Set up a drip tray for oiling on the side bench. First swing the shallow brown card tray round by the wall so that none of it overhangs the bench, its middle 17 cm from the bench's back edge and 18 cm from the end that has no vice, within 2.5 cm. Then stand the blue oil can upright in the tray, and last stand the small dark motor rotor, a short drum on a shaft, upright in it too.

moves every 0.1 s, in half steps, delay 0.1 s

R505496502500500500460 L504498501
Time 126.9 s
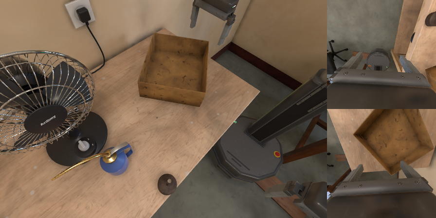C560 R542587381500600500429500570110e567502443 L576600250500600500429500571110e641565277

R512518504500486500460
R525550504498464501460
R534572501496450501500
R537578498498448501460
R538580493500448500464
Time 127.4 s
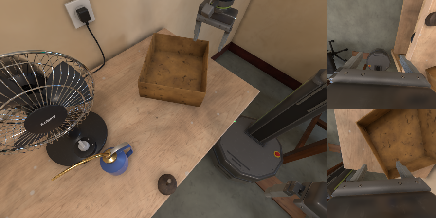C560 R547599381500600498412501548079e572523448 L576600250500600500429500571110e641565277

R537580491503448501500
R529558492503462501500
R515524495503482501500
L503498501
R503498501
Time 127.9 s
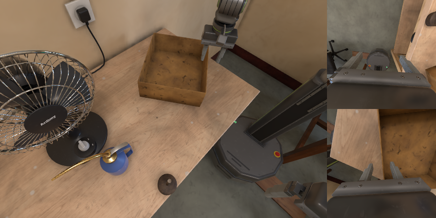C560 R553614379500600500401500517050e585555445 L576600249500600500429500571110e641565276

hold
hold
hold
R507496502
hold
hold
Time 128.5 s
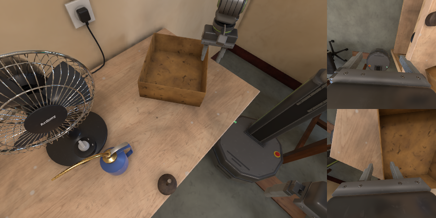C560 R553614379500600500401500517050e585555445 L576600250500600500429500571110e641565277

R503504501
R500532500
R500562500
R502562499
R502548499
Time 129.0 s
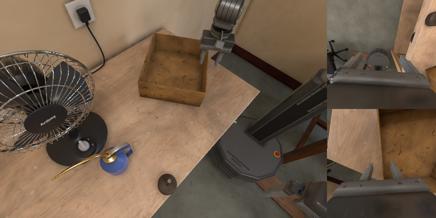C560 R553623379500600500401500517050e591566442 L576600250500600500429500571110e641565277

R502534499
R504522499
R502510499
hold
hold
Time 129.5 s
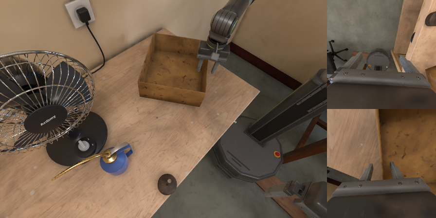C560 R552630379500600500401500517050e595571439 L576600250500600500429500571110e641565277

hold
R503496501500500500494
hold
R504498499
hold
hold
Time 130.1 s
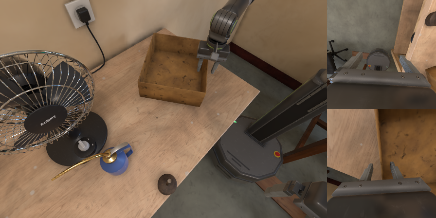C560 R552630379500600500401500517049e595570439 L576600250500600500429500571110e641565277

R503498501500500500494
hold
R503498501500500500494
hold
R502498499500500500494
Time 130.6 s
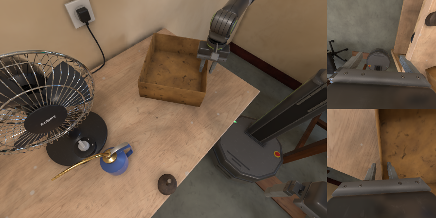C560 R552630379500600500401500517032e595570439 L576600250500600500429500571110e641565277

hold
R504498499500500500494
R504498501
R503498501501500502494
hold
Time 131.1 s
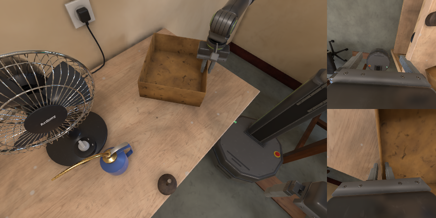C560 R553630379501600500401501517020e595571439 L576600250500600500429500571110e641565277

R504498499500500500495
hold
R503498501498500501497
R503498501
R503498501500500500500
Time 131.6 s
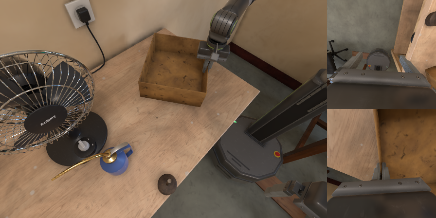C560 R552630379500600500401500517004e595570439 L576600250500600500429500571110e641565277

R498492501500504500500
R489482506500508500497
R481480511500514500500
R476486515501520502500
R472492516499524503504
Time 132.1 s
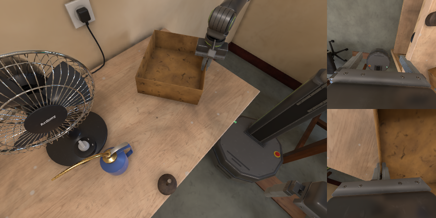C560 R550628381501600500403501523004e592567441 L576600250500600500429500571110e641565277

R472496516499526503500
R472498518501526502500
R472496518501524502500
R470496517501524504500
R472498516501524502500
